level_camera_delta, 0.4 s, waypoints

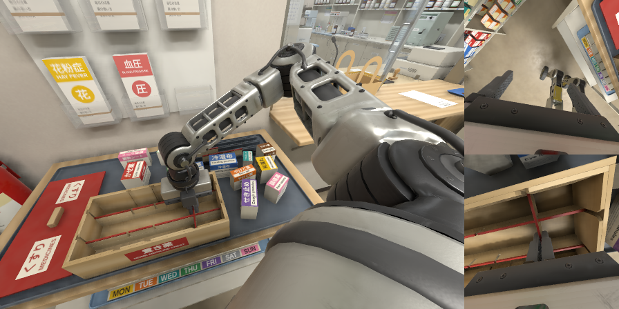R -108 421 259, 0 100 1, 96 0 28, 3. L -422 270 -163, 0 100 0, 56 0 83, 110. Base. Head -46 41. Camera 465, 0 65 76, 100 0 0

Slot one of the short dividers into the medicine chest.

R500501500500500500512 L500500500
